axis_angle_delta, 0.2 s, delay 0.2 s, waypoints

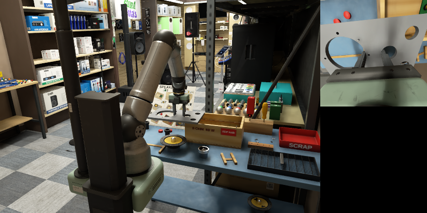R 559 -10 175, -1 0 -100, 2 -100 0, 43. Base. Camera -688 -463 655, 86 40 -31, 40 -91 -4

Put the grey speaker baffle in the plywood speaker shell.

position: 5.2 -9.2 0.0; rotation: 0.34 -0.94 -0.08 0.7; gripper: 3.3
base: 0.0 0.1 0.0
